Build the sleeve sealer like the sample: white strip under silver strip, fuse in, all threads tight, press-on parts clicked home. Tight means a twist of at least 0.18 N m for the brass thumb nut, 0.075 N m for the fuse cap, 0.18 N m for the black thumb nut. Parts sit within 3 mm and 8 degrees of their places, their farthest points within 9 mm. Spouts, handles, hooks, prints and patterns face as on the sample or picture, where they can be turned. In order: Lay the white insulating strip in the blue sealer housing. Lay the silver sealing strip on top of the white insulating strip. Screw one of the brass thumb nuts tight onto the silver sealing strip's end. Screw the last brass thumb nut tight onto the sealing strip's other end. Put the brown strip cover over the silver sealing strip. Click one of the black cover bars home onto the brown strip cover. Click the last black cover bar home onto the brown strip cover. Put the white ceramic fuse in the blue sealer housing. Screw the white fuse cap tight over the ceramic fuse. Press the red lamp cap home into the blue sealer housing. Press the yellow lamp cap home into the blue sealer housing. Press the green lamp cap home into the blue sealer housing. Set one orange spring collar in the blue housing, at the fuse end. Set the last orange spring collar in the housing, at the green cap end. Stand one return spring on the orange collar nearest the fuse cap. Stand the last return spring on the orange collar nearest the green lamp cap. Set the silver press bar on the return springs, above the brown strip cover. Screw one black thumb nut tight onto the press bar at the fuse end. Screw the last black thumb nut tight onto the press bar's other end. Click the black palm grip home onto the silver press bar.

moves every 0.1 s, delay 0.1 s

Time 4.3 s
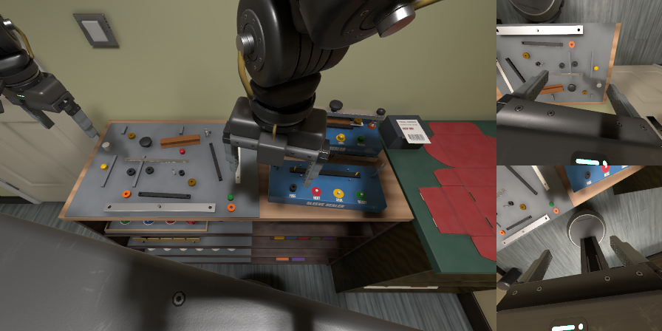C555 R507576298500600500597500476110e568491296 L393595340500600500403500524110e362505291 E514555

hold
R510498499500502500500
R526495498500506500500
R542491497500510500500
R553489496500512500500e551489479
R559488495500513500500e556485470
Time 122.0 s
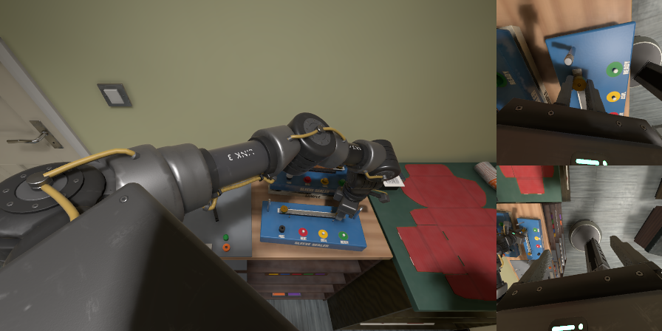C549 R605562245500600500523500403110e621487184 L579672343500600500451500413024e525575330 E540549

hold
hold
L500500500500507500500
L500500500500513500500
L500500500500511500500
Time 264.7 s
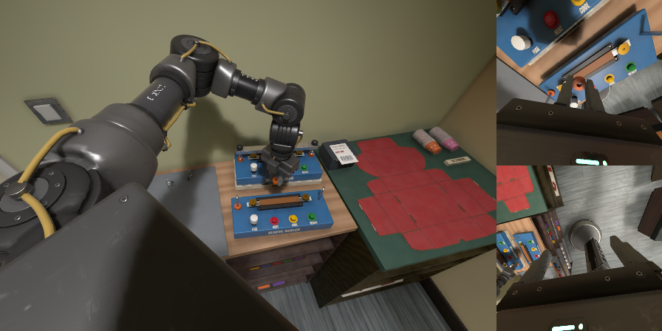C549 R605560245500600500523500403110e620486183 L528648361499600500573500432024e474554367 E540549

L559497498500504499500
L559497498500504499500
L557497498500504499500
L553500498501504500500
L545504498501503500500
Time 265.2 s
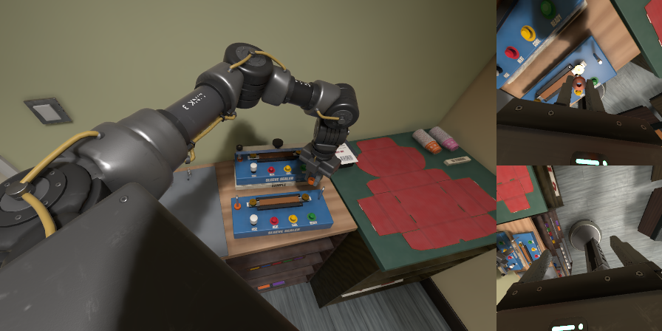C549 R605560245500600500523500403110e619486183 L557647360499600499568500427024e501555356 E540549

L529512499
L512518501
L501514502
L498506501500500499500
hold
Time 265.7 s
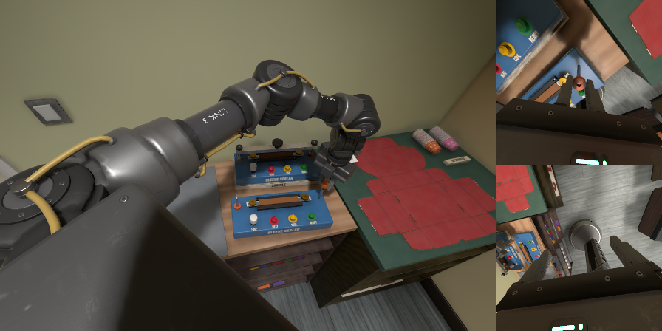C549 R605560245500600500523500403110e619486183 L565652360500600500567500426024e510559350 E540549

hold
hold
hold
L500500501
L500501501
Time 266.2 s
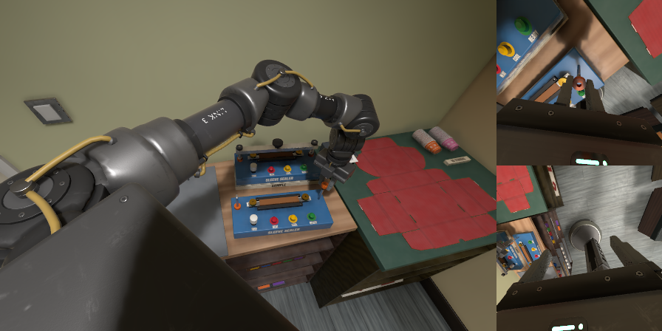C549 R605560245500600500523500403110e619486184 L564652360500600500567500426024e509559350 E540549

L500502501
L501503501
L502503501
L501504501
L500505500
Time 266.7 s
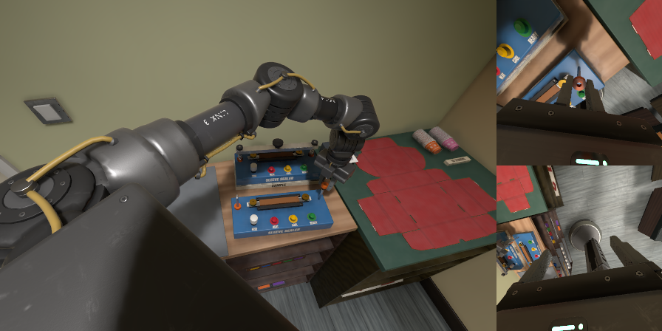C549 R605560245500600500523500403110e619486183 L565654361500600500567500426024e510560349 E540549

L500505500
L500505500
L500505500
L500505500
L500505500
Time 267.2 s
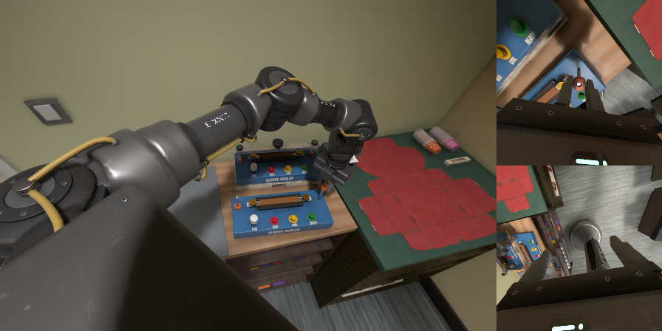C549 R605560245500600500523500403110e619486183 L565657360500600500567500426024e511562348 E540549

L500505500
L500505500
L500505500
L500504500
hold
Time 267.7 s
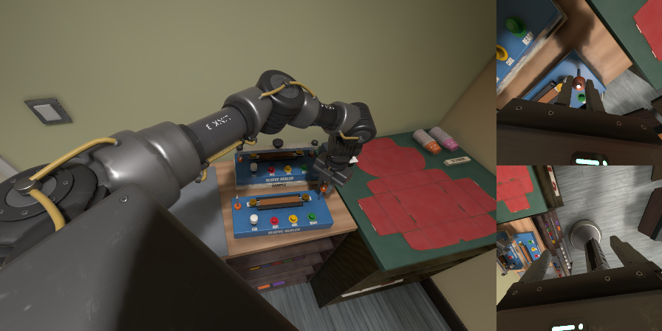C548 R605560245500600500523500403110e620486184 L565658361500600500567500426024e512563348 E540549

L500500501
hold
hold
L500500500
hold
hold
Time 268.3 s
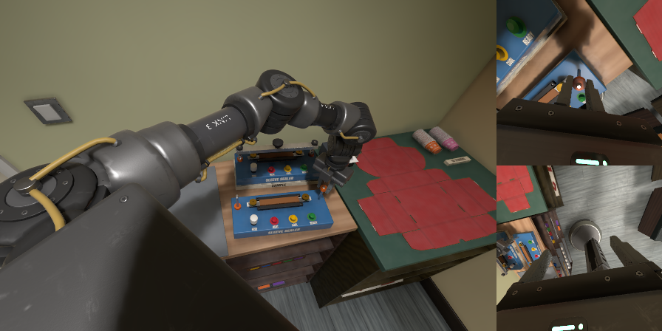C549 R605560245500600500523500403110e619486183 L565658361500600500567500426024e511563348 E540549

hold
L500501500
L499501499
hold
L500502499
L501501500
L501500500
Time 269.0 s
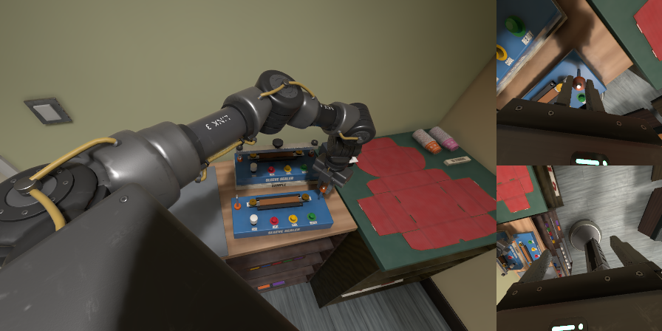C549 R605560245500600500523500403110e619486183 L565659360500600500567500426024e511563348 E540549

L501499501
L501500501
L500500501
hold
L499500501
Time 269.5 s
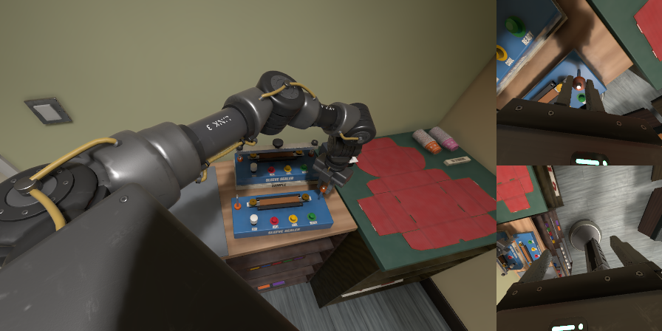C549 R605560245500600500523500403110e619486184 L565659361500600500567500426024e511564348 E540549

hold
L499500500
L499500499
L500500499
L501501500
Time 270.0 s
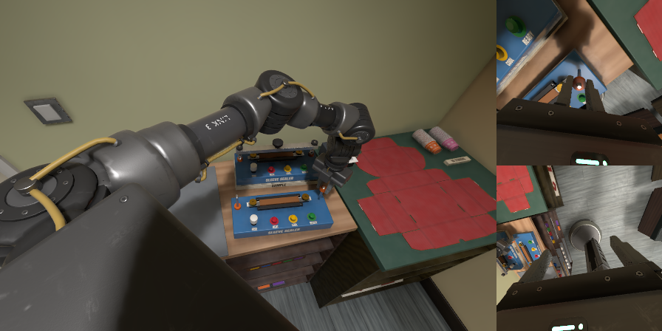C549 R605560245500600500523500403110e619486183 L565659361500600500567500426024e511563348 E540549

hold
L500502500
hold
L500501500
hold
